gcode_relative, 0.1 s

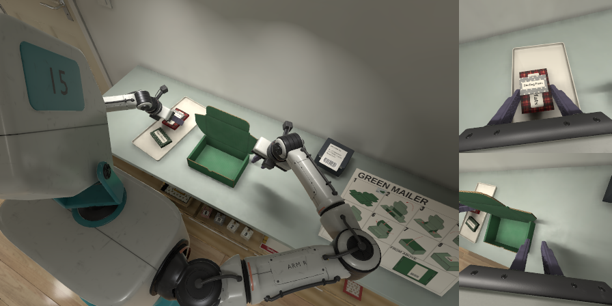R 515 -166 962, 22 35 -91, 11 -94 -33, 30. L 618 322 822, 50 -3 -87, -6 -100 0, 79. Base. Camera 9 -316 1776, 49 27 -83, 50 -87 2

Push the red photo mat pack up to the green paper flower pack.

T2 G91 G1 X0.0 Y0.0 Z0.0 A0.0 B0.0 C0.0 S69.9
